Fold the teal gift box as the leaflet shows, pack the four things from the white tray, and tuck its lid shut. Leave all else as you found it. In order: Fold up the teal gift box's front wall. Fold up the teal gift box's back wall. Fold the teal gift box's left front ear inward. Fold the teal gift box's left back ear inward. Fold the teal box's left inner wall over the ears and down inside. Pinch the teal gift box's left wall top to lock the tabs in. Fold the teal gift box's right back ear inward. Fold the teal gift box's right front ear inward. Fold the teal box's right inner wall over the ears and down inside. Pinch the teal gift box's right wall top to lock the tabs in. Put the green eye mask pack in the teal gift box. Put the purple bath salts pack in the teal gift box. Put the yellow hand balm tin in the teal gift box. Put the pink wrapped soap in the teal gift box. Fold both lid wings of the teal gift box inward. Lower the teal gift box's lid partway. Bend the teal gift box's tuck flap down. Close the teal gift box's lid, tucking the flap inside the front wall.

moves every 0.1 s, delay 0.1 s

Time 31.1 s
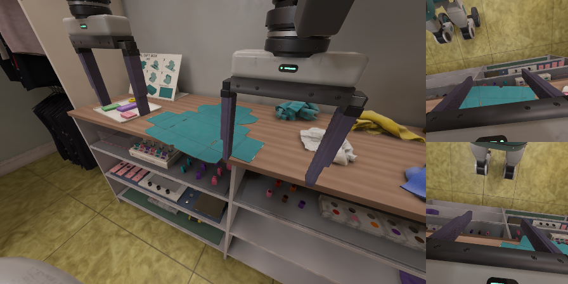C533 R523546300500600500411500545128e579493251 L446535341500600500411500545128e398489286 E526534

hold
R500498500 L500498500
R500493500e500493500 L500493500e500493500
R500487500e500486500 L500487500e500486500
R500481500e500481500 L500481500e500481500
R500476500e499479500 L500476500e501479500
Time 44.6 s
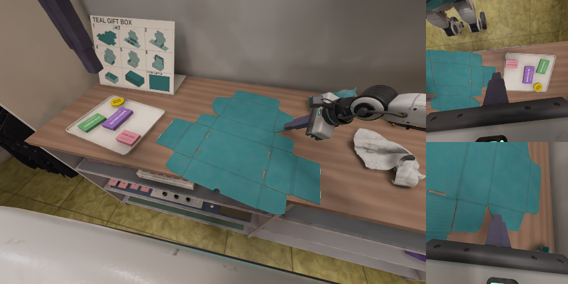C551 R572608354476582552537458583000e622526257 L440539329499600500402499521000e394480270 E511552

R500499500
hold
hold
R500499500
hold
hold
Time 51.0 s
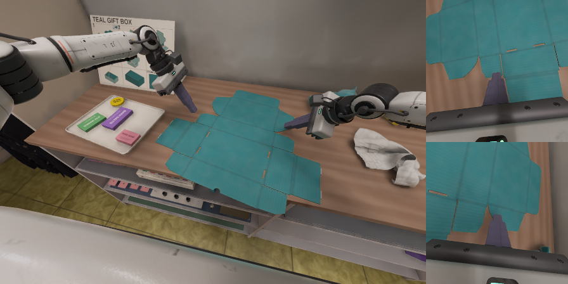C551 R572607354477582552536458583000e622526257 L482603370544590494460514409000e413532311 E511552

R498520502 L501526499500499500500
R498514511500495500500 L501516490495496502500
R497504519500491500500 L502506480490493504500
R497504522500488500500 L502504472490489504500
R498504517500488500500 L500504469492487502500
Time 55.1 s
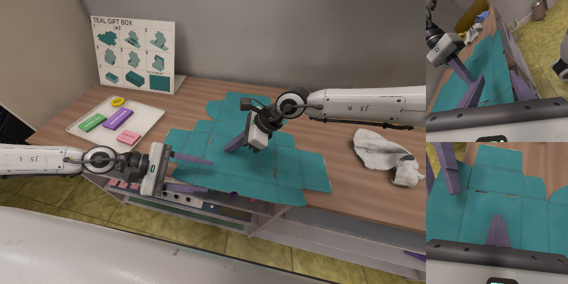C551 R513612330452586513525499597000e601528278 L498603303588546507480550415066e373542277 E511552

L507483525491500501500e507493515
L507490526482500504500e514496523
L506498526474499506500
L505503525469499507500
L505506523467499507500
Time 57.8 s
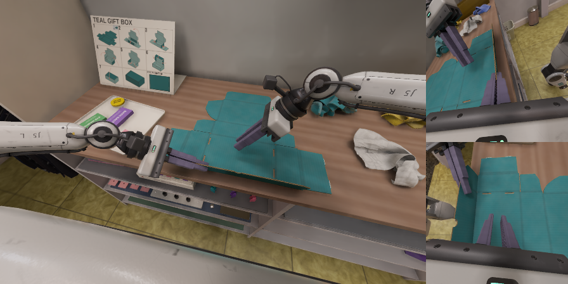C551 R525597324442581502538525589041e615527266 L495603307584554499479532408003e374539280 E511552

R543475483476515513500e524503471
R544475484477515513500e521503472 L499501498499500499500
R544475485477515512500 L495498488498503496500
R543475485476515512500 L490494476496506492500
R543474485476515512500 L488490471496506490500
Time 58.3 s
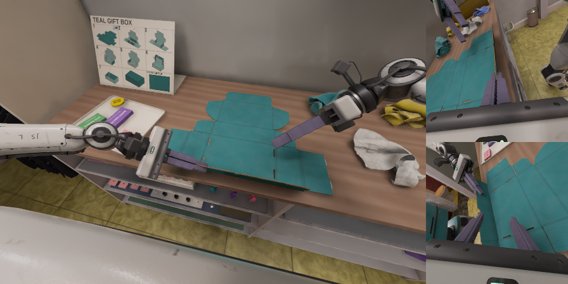C551 R547584316424564491548565559070e625529253 L494602305585552497478531408003e373540278 E511552

R544474485477515513500 L488489471496506490500
R544475486477515513500 L489489472495507490500
R544475487477515512500 L488490472495507489500
R544474487477515512500e508500477 L487490472496507489500
R540476488478514512500e506499480 L488490474496506490500
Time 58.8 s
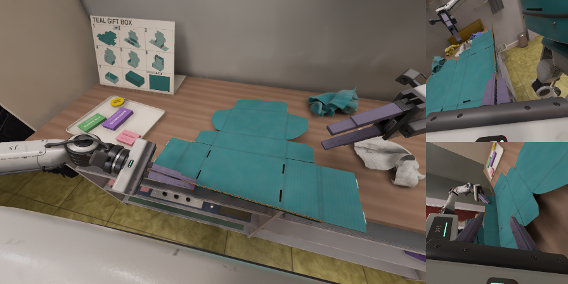C551 R571570308408539493539592511070e631532239 L487597290592536483471530409003e367540266 E511552

R525486493487508507500 L493494484497504494500
R508496498496502502500
hold
hold
hold
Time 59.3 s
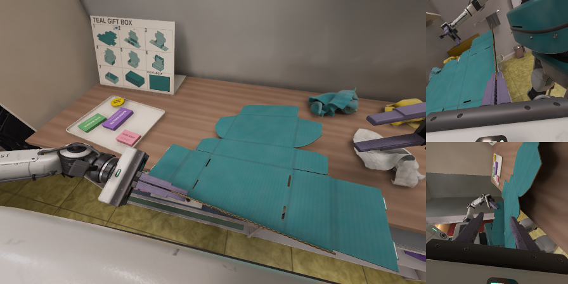C551 R583563305404528499528595487070e633532233 L484594283593527476468530410003e366539263 E511552

hold
R500502501 L501500500
L501500499
R499501500 L501500499
hold
hold
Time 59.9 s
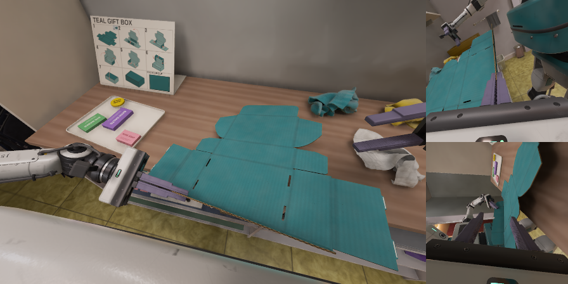C551 R582564305404528498528595487070e633532233 L484594283593527476469530410003e366539263 E511552

hold
R501520500499501501500
R501540500498501502500
R497546501498500502500
R489542503498499501500
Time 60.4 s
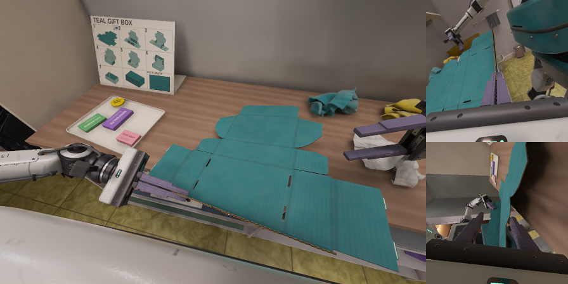C551 R582575305403526499526595485070e633535235 L484594282593527476468530410003e366539263 E511552

R475531505498497501500
R464520508498495501500e491506523
R458515510498494500500
R457513510498493500500
R457513510498493501500
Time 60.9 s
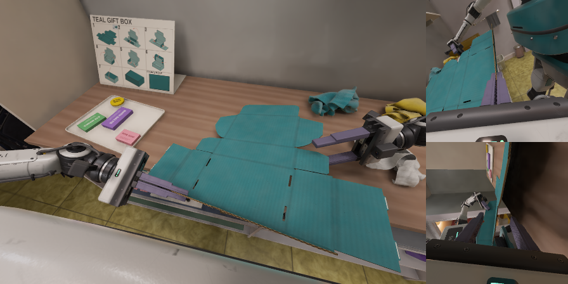C551 R565588309403524489525595483070e628540246 L484594282593527476468530410003e366539263 E511552

R461512509499494501500
R476507505
R492503502
hold
hold
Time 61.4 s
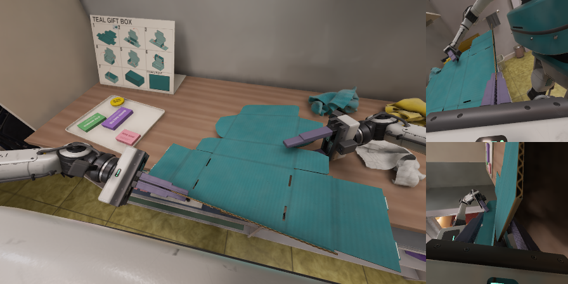C551 R552592312404522482525595484070e622544256 L484594283593527476468530410003e366539263 E511552

L500500500
hold
R501499500
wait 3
R500500500499500500460
R500500500499500500460
R500500500500500500460
hold
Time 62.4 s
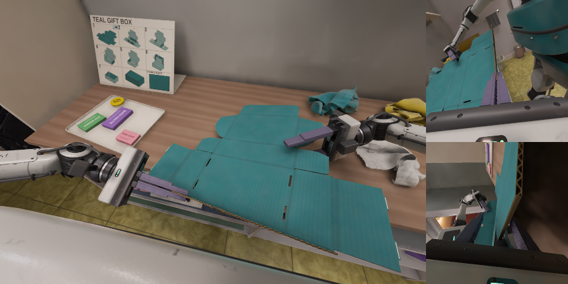C551 R552592312404522482525595483070e622544256 L484594282593527476468530410003e366539263 E511552

hold
R500500500500500500460
R500500500500500500470
hold
hold
hold
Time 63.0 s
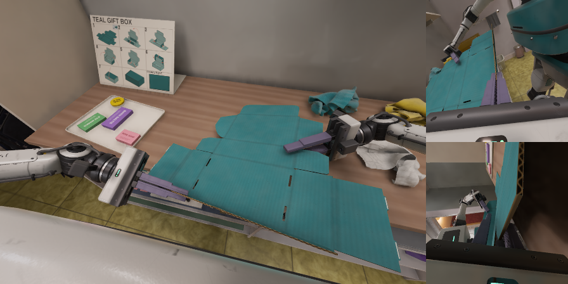C551 R552592312404522482525595483030e622544256 L484594282593527476468530410003e366539263 E511552

hold
hold
R500498504507497498500 L502500505497500501500
R498495509518492494500 L506500513492500506500
R497493513526489491500e495482510 L509501519489500509500
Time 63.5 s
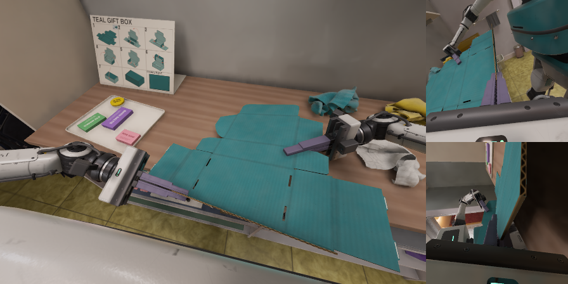C551 R552591313405526481528596492002e621543258 L485594284592529475467526409003e367540266 E511552

R497494513529488490500 L510501522489500509500
R497496513530488491500 L510501522490499509500
R497498512530488491500 L511500523490498510500
R497500512530488492500 L511501523489497509500e514498525
R497503511530489492500 L510502523489497509500
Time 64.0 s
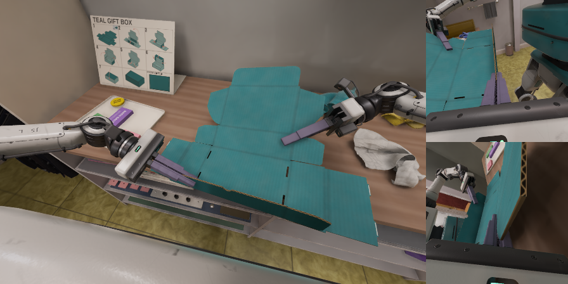C551 R552588321415550486539579548002e621536259 L490595294585539465462499407003e375542280 E511552

R497504510530489492500 L510503523489497509500
R497505509530490493500 L510504523489496509500
R497506508530490494500 L510504522489496509500
R497507508531491495500e510500484 L509504522489496509500
R498509507531492495500 L508504522488496509500
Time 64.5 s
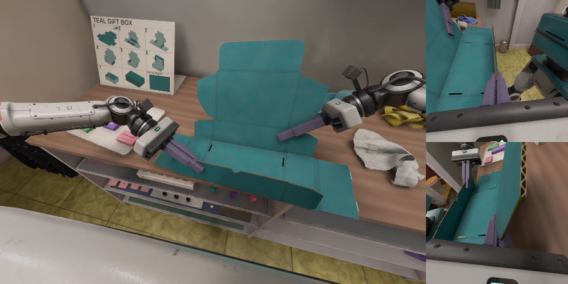C551 R551591327424564506535533588002e626535251 L494597305578545457466472410003e385542293 E511552

R498510507531492495500 L508505520488496508500
R498512507531493496500 L508506519488496508500
R498512506532494496500 L507506518487496508500
R499512504532495496500 L506506516486497507500
R499512502532496496500 L505506513487497506500
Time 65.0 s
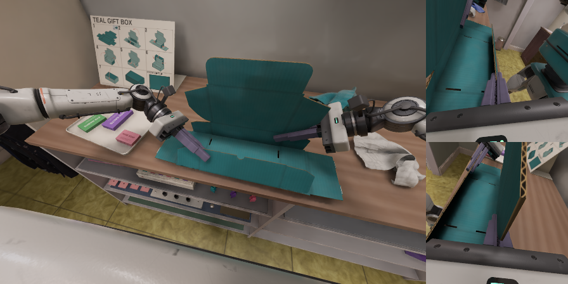C551 R551596331427560533525479595002e630539242 L497600314573546450475450417003e395543301 E511552

R498511500531496496500 L504505511487498505500e521504512
R498510499530497496500 L503504510486498505500e521504511
R499507500520498497500 L502503506493498502500
R501503505496499502500 L500501498510499498500
R502499510476499506500 L498498492524499494500
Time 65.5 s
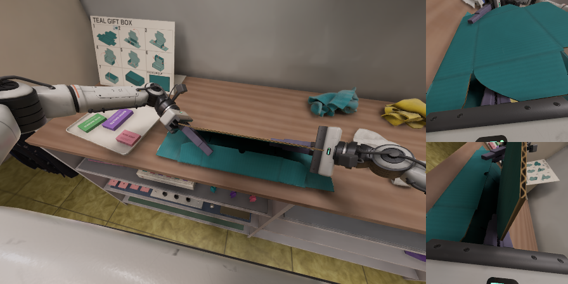C551 R550603331429543556517433572002e632550230 L499603320571542443483431429003e405545307 E511552

R502499511469500507500e491485536 L496498489529500492500
R502500511468501507500e487489538 L496500489530501492500
R503500512469501507500e483495538 L497500490529501493500
R503502512469501507500e478498540 L496500489529501493500
R503504512470501507500e472501544 L496502489529501493500
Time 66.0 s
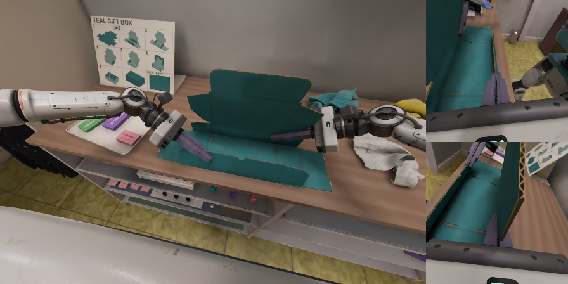C551 R552602338422557527522484596002e626545250 L498602314577556470479479405003e387540295 E511552

R502505510474501506500 L496504490524501494540
R501505505486501504500 L498504495513501497540
R499505501 L499503499503501499540
L499503500500500500540
L500501500499500500500
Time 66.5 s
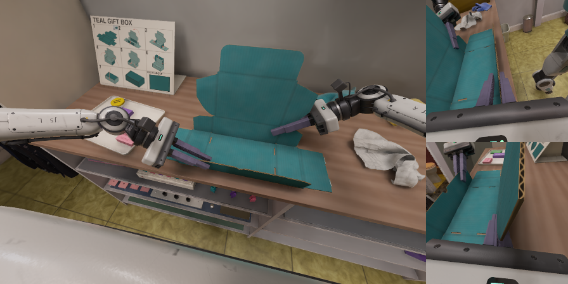C551 R553602342418556507522521595002e615545265 L497602310582557490478515404026e378539286 E511552

hold
hold
hold
R500503499 L481508507496500498500
R500501500 L463515514492501497500
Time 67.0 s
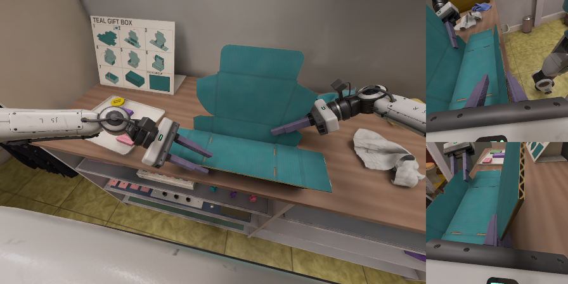C551 R553602342418556507523521595002e615545265 L497603310582557489478514403044e378540286 E511552

L455517516491501496500
L460514517491500497500
R500501499500499500500 L481502525494500498500e507501510
L506489533
L528485529
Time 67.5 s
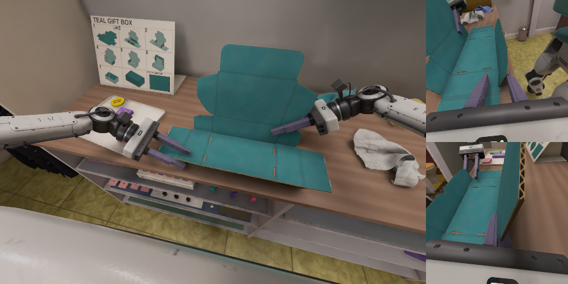C551 R553602342418556507523521595002e615545265 L479609320585549481478501403044e377544282 E511552

L541486519500501501500
R500501499 L546492504500504500500
L546500490500508500500
L539510474500515500500
L526513468500518500500e528507520
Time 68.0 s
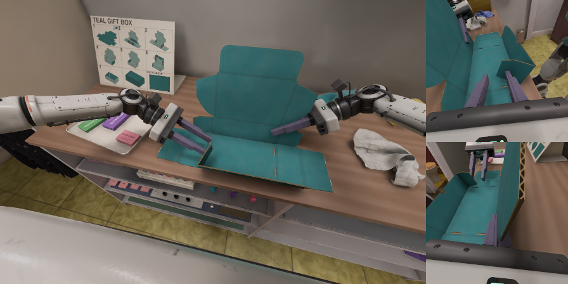C551 R553602342418556506522521595002e615545265 L499604326583550474470500405044e390545297 E511552

L493509489501504504500
L462501516503487508500
L446499530504483511500
L447500536505486513500
L452502540505493517500
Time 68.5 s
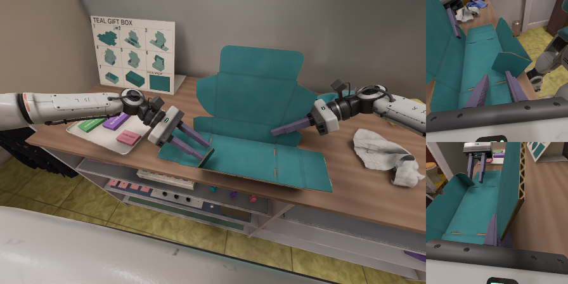C551 R553602342418556506522521595002e615545265 L489607328576561479473500404044e385540293 E511552

L457502544504498519500e507481508
L474502548503500514500e521485521
L494502548502500507500e530495525
L517503534500500500500
L531504514498500494500
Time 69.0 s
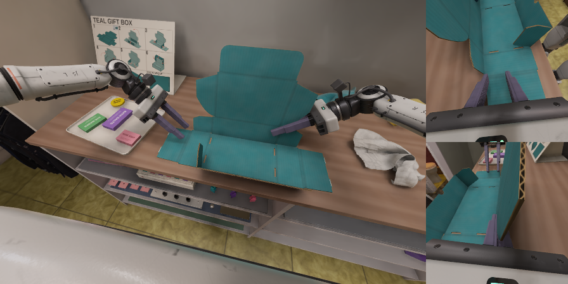C551 R553602342417556506522522595002e615545265 L474608350562577486477500403044e392534300 E511552

L528501487497500488500
L520496466497500483500
L521492458497499481500
L530492460496499482500
L541495473497496488500
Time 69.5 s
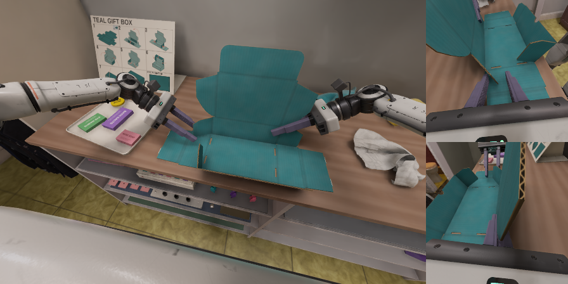C551 R553602342418556506521522595002e615545266 L488607342578560482478500403044e391542298 E511552

L547500489499491494500e507505505
L548504509500485497500
L537506523500482499500
L499502521500492500500
L459495514500505500500
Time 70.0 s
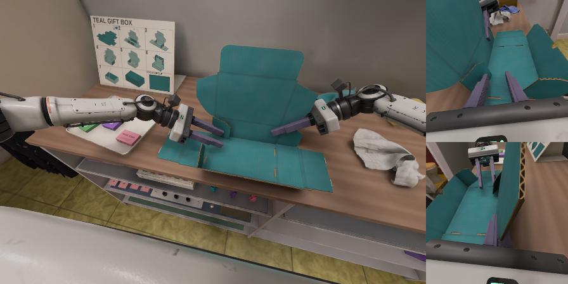C551 R553602342418556506522522595002e615545265 L510607339587550498498500400044e394546301 E511552

L438491510500511500500
L437491506500512500540
L438494499500507500540e480493482
L438496492500501500540e472490472
L438497488500497500540e469490465
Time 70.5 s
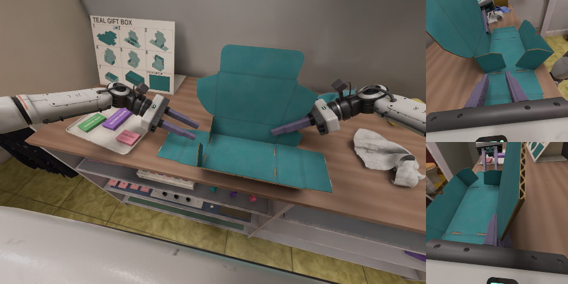C551 R553602342417556507522522595002e615545265 L482604344586550487485500401052e385545293 E511552

L440498486499495500540
L443502482499495500528
R500500500500500501500 L449506478500497500500
R501499501499500503500 L466518470500500500500
R502496502497500507500 L483526466500502500500
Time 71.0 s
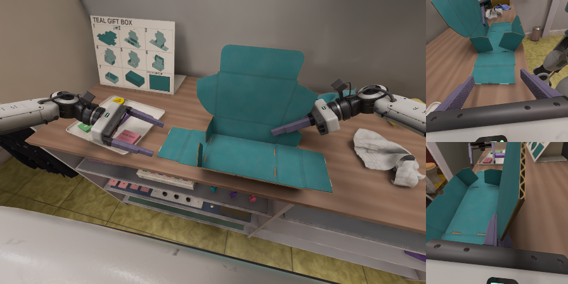C551 R554602342417555506522522595002e615546266 L448605333587550494493500400120e369540271 E511552

R503494502496500508500 L494519477500502500500
R503494502496500508500
R502496502 L500501499
R501499500500500502500
R500499500
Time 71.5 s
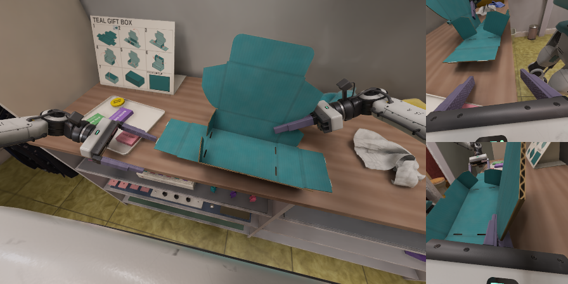C551 R555600343412546503519530594002e611549268 L446611325587550493491500400120e368540268 E511552

hold
L502500500
L514500498
L528499496
R499502500500500498500 L534498495
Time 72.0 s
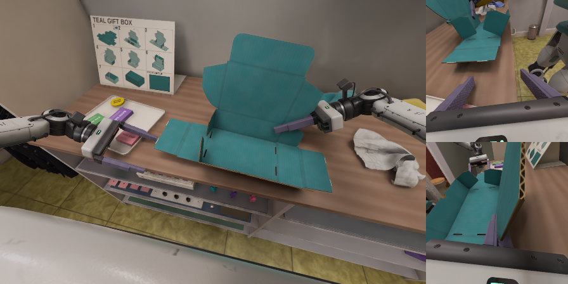C551 R555600343411546503519529594002e611549268 L448611325587550492491500400120e369541268 E511552

R498505500499500496500 L534495494501500500500
R497506500499500494500 L531489494503500500500
R496506501499500494500 L530483493505499500500
L531481492507498499500
L535482490507498498500
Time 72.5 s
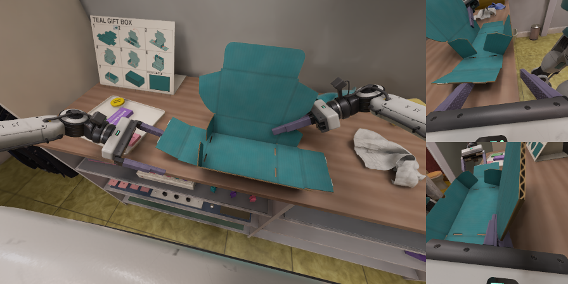C551 R554602343416554502521530593002e611546269 L465607322586550496492504400120e369540269 E511552

L540486488508499497500
L537487491510498496500
L536490490510498496500e504501509
R500501500502500499500 L535492492508498496500
R499501497508500498500 L527491505505500498500
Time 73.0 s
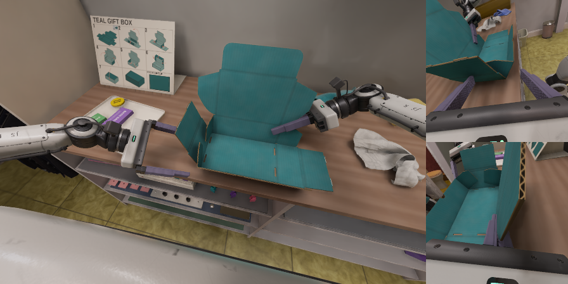C551 R554602343416554502521530593002e611546269 L485599317589545508498521402120e369540270 E511552

R498501494515501496500 L517489518502502500500
R498501492519501495500 L513487524500502502500
R498500492518500496500 L513488523500502504500
R499501495511499498500 L516491513500503510500
R499501498 L517495503499504517500
